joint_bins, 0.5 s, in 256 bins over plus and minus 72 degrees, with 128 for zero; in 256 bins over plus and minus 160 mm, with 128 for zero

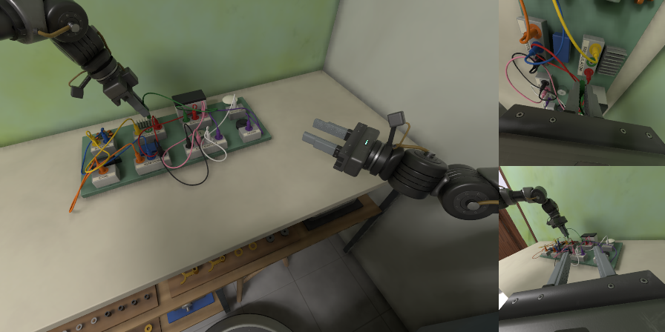R joints 86 59 -122 128 32 -9 -113, 517 -140 189, 57 82 0, 82 -57 0, 44. L joints 109 32 -120 65 -60 33 62, 672 302 128, 12 -31 -94, 93 36 0, 10. Torso joints 643. Base. Camera 126 1 535, 64 0 -77, 0 -100 0

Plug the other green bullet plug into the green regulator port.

132 134 126 129 125 133 130 101 125 130 128 127 131 126 128 0 128 128 128 128
